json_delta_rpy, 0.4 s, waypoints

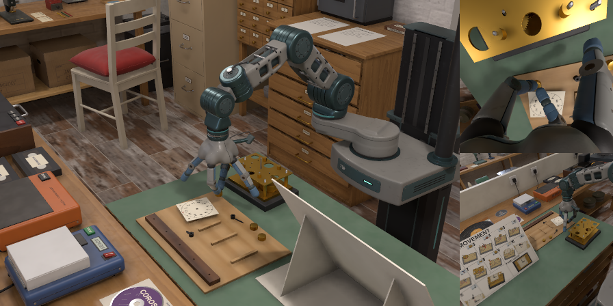R 578 -96 877, 0 0 -100, 83 56 0, 2, tips 0 -10 157, 111 0 149, 0 11 158, -110 0 149. Base. Camera 1292 1094 1725, -47 -75 -47, -84 54 -1

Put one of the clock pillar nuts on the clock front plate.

{"arm": {"position": {"x": 0.1, "y": 0.9, "z": 18.9}, "rotation": {"roll": 0.0, "pitch": 0.1, "yaw": 0.0}, "grip": 0.00, "thumb": {"thumb_x": 0.0, "thumb_y": 6.8, "thumb_z": -3.3}, "index": {"index_x": -6.5, "index_y": 0.0, "index_z": 4.5}, "middle": {"middle_x": 0.0, "middle_y": -10.4, "middle_z": -5.3}, "ring": {"ring_x": 11.1, "ring_y": 0.0, "ring_z": 6.0}}, "base": {"forward": 0.2, "left": 0.0, "turn_left": -0.1}}
